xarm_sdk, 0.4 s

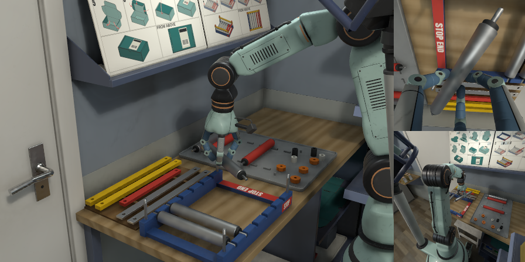R 399 30 979, 5 -3 -100, 60 80 1, 29, tips 0 -29 147, 15 12 144, -15 12 144. Base. Camera -49 1118 1527, 40 -84 -37, -90 -43 -1
arm.set_servo_cartesian([398.6, 30.2, 978.7, 179.4, 3.3, 143.2])
arm.set_gripper_position(174)
arm.move_thumb(0.0, -28.9, 146.6)
arm.move_index(14.9, 12.3, 144.1)
arm.move_middle(-15.1, 12.3, 144.0)
base.move(0.0, 0.0, 0.0)

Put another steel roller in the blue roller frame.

arm.set_servo_cartesian([370.3, 131.3, 937.1, 180.0, 1.2, 161.8])
arm.set_gripper_position(85)
arm.move_thumb(0.0, -17.9, 142.7)
arm.move_index(10.6, 6.8, 141.5)
arm.move_middle(-11.7, 6.0, 141.2)
base.move(-0.3, 0.1, 0.0)
